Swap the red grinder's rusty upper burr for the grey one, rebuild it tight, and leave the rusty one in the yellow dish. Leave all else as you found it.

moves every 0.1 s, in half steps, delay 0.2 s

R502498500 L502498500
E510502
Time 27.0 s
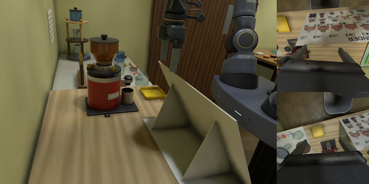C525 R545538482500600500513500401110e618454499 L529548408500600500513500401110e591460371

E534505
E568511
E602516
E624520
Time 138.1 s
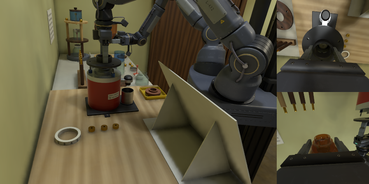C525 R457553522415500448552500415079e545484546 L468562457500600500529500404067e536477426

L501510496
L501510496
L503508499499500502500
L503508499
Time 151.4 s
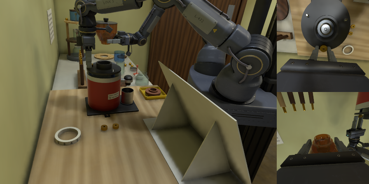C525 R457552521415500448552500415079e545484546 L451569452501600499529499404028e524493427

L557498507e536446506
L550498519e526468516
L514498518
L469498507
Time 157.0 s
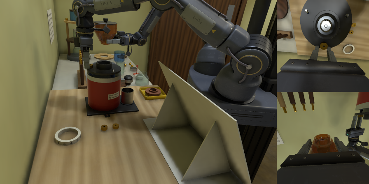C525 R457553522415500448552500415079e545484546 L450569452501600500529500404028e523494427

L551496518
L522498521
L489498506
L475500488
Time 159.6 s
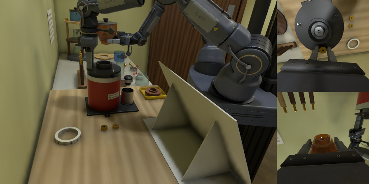C525 R457553522415500448552500415079e545484546 L454569453500600500501500400029e525490425

L505448491500498500512
L519444462500484500500
L536464430500468500500
L548484405500458500500
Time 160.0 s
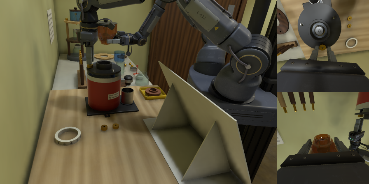C525 R457553522415500448552500415079e545484546 L455562450500600500505500400029e528485423

L553502396500454500500
L552526398500454500500
L549548401500456500500
L542574413500462500500
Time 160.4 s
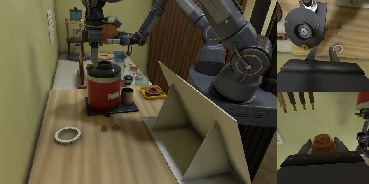C525 R457552522415500448552500415079e545484546 L464561433499600500531500405041e534475415

L536588428500468500500
L532594439501472498500
L528598444500474500500
L520590459500482500500
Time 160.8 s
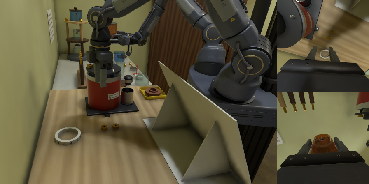C525 R457552522415500448552500415079e545484546 L472579415500600500557500418041e535473407

L515586472500488500500
L508574486
L504568495
L503560499
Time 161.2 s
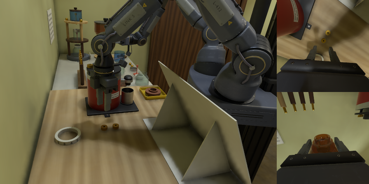C525 R457552522415500448552500415079e545484546 L475595409500600500565500424041e531478406

L502554501
L503532499
hold
L500498500
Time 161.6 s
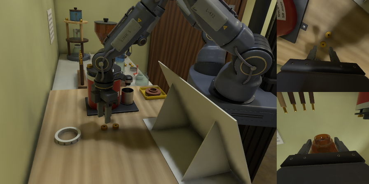C525 R457552522415500448552500415079e545484546 L475607409500600500565500424041e525486407

L500498500
L500502500
L503518499
L504536500498498499500
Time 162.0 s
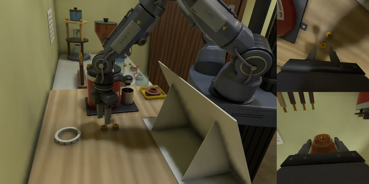C525 R457552522415500448552500415079e545484546 L475608409500600500565500424041e524487407

L505546498
L503540499
L501524498
L501508498
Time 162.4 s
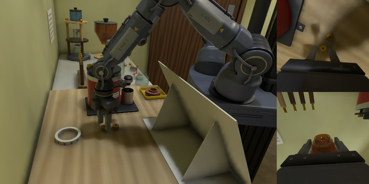C525 R457553522415500448552500415079e545484546 L476615409500600499565499424041e521491408

hold
L503498499502500501478
hold
hold
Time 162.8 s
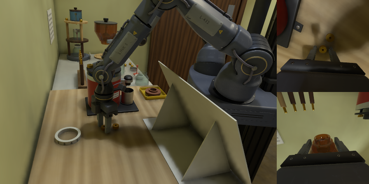C525 R457552522415500448552500415079e545484546 L476617409500600499565500424041e520494408

hold
hold
hold
hold
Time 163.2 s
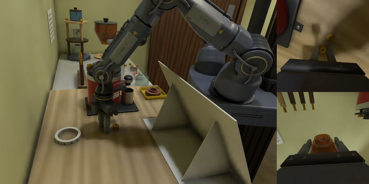C525 R457552522415500448552500415079e545484546 L476617409500600500565500424023e520493407

hold
L502474501
L502450501
L503436499
L503434499
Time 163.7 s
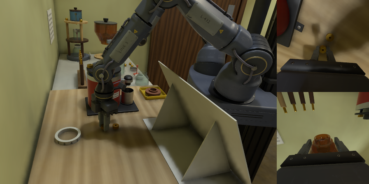C525 R457553522415500448552500415079e545484546 L475614409500600500565500424023e521492407

L501430503
L500424506500498500500
L502422511500494500500
L501416520500490500500
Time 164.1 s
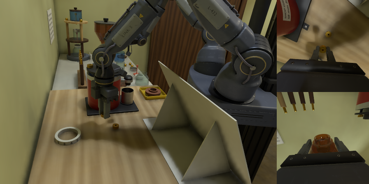C525 R457552522415500448552500415079e545484546 L476600409500600500565500424023e526483407

L500412528498486499500
L498406538500482500500
L499402551500478500500e540468535
L498402561500472500500
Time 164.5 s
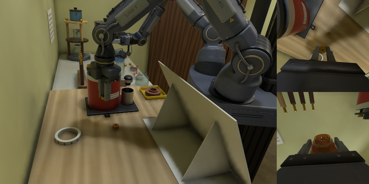C525 R457552522415500448552500415079e545484546 L475583414500600500571500430023e534474409

L498406572500468500500
L497416580500464500500
L495446595500458500500
L495480607500452500500
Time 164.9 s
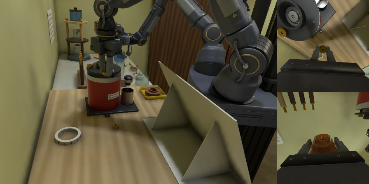C525 R457552522415500448552500415079e545484546 L474564427500600500584500446023e543468416

L494498616500446500500
L494500620502444501500
L494500620502446501500
L495502612502450501500
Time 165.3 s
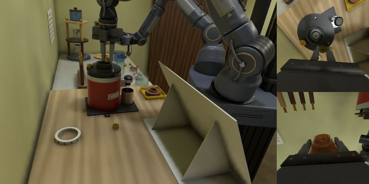C525 R457553522415500448552500415079e545484546 L473559450500600499598500478023e544471429

L497516585502460501500
L498530551502474501500
L500524517
hold
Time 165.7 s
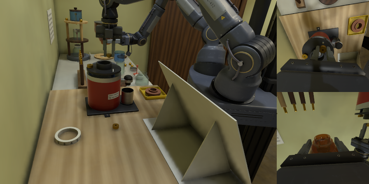C525 R457553522415500448552500415079e545484546 L472563471500600500599500510023e542481444

L503500497500500500500
hold
hold
L501502496
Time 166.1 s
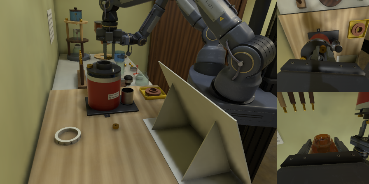C525 R457552522415500448552500415079e545484546 L472564472500600500599500512023e542481445

L503506497
L503510497
L503510497
L501510496
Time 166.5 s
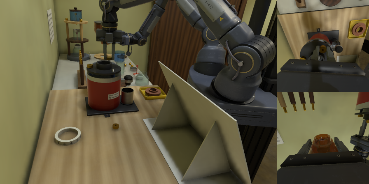C525 R457553522415500448552500415079e545484546 L472565471500600500599500512023e542482445

L501510498
L501510498
L503508499
hold
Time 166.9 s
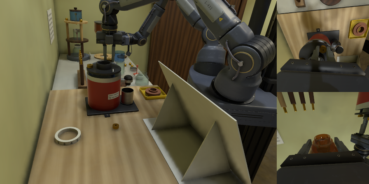C525 R457552522415500448552500415079e545484546 L472568471500600500599500512023e541483445

hold
L501500498500540500500
L501500498500572500510
L501500498500560500505
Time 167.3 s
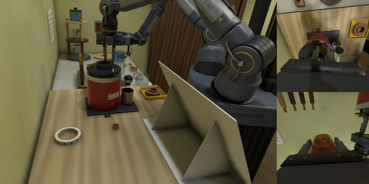C525 R457552522415500448552500415079e545484546 L472568471500600500600500503023e541483445

hold
hold
L500498496
L493498484
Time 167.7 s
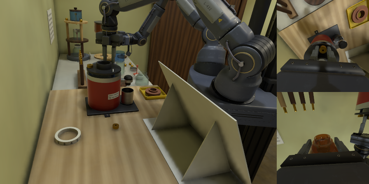C525 R457553522415500448552500415079e545484546 L472569471500600499597500477028e540482443

L487498473
L500500472
L515498484
L527498523
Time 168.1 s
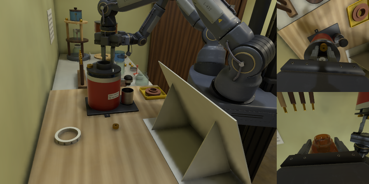C525 R458552522415500448552500415079e545484546 L470569469501600499597499477029e539483442

L523498552
L508500552
L491498522
L477498476
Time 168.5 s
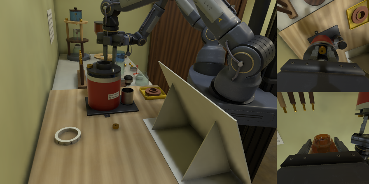C525 R457553522415500448552500415079e545484546 L473569474499600499597500477029e541481444

L483500444
L495500440
L511500472
L526498521
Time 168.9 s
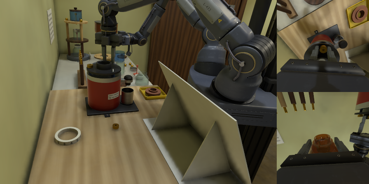C525 R458552522415500448552500415079e545484546 L471569469501600499597499477029e539483443

L523496552
L508496552
L491498524
L477498476
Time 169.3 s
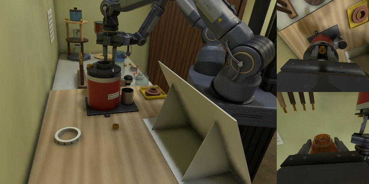C525 R457553522415500448552500415079e545484546 L473569475500600499597500477028e541483445

L483500444
L495500440
L512500470
L526498521
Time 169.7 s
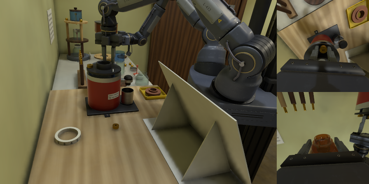C525 R458552522415500448552500415079e545484546 L470569468501600500597499477028e539482441

L523496552
L509496555
L491498524
L477498476
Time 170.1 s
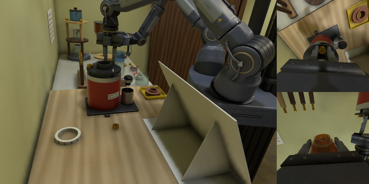C525 R457553522415500448552500415079e545484546 L473569473500600499597500477029e541482443

L481500443
L495500440
L511498472
L526498521
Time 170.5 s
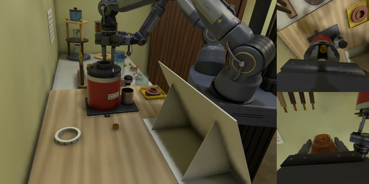C525 R458552522415500448552500415079e545484546 L471569469501600499597499477029e538483443

L523498552
L509498553
L491498522
L475498475
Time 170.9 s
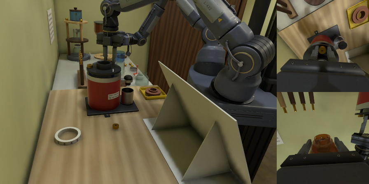C525 R457553522415500448552500415079e545484546 L473569473499600499597500477029e541481443

L480500445
L495500442
L511500472
L527498519
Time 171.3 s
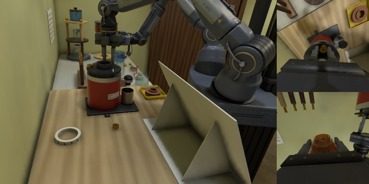C525 R458552522415500448552500415079e545484546 L471569469501600499597499477029e538483442

L523496552
L509496553
L491498522
L475498475
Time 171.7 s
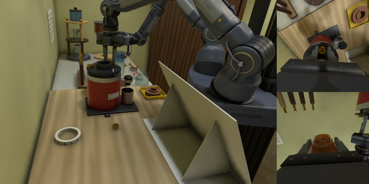C525 R457553522415500448552500415079e545484546 L473569474500600499597500477028e540482443

L480500445e488498480
L495500442
L513500473
L527498519
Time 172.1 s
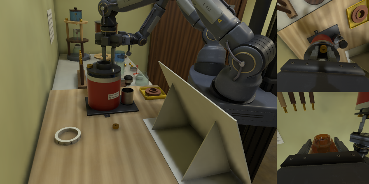C525 R458552522415500448552500415079e545484546 L471569469501600499597499477029e538483443

L523498552
L509496555
L492498525
L487498489
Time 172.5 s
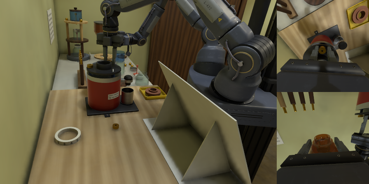C525 R457553522415500448552500415079e545484546 L473569474500600499597500477029e541482444

L498500467
L501500468
hold
hold
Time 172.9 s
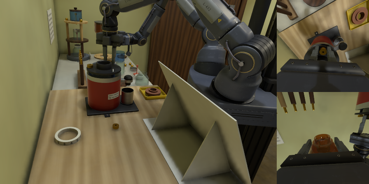C525 R458552522415500448552500415079e545484546 L472569472500600499597500477028e540483444

hold
hold
L491498484
L484498470
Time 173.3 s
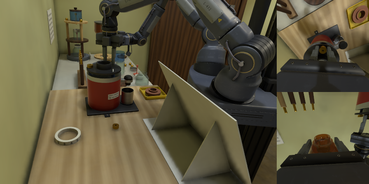C525 R457553522415500448552500415079e545484546 L472569472500600499597500477028e540483444

L498498471
L516498487
L527498523
L522498549
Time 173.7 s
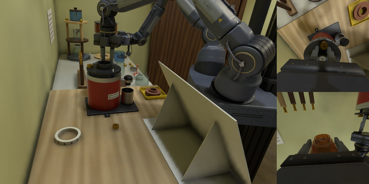C525 R457553522415500448552500415079e545484546 L471569468500600500597500477028e539482442

L508498552
L491498522
L477498476
L480500445
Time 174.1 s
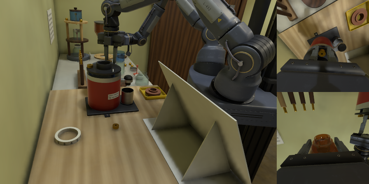C525 R457552522415500448552500415079e545484546 L473569475500600499597500477028e541483445

L494500444
L512498470
L527498519
L523498552
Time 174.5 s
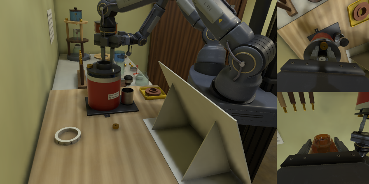C525 R457553522415500448552500415079e545484546 L471569468501600500597499477028e538483442

L508498552
L492498525
L475498475
L480500445
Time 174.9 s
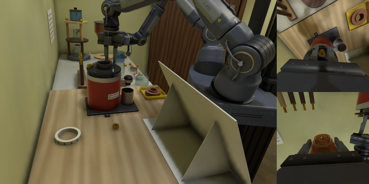C525 R458552522415500448552500415079e545484546 L472569475500600499597500477028e540484445

L494500444
L513498473
L526498521
L524496550
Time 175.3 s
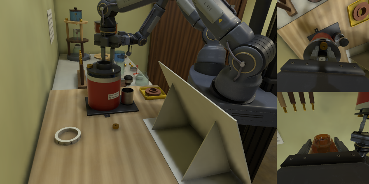C525 R457553522415500448552500415079e545484546 L471569468501600500597499477028e538483442

L508498550
L494498528
L488498491
L499500470
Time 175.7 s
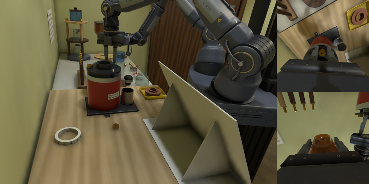C525 R457552522415500448552500415079e545484546 L473569475500600499597500477028e540483445

L502498468
hold
L501498496
L503498499500500500487
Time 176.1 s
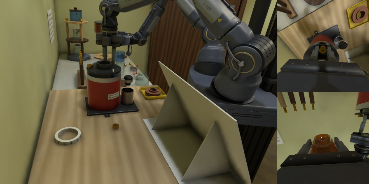C525 R457552522415500448552500415079e545484546 L472569471500600500597500477028e539483443

hold
hold
hold
hold
hold
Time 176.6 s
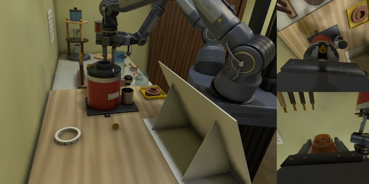C525 R457553522415500448552500415079e545484546 L472569471500600499597499477024e539482443

L501500498500506500500
L501500498500532500500
L501500498502556501500
L501498498502546501500
hold
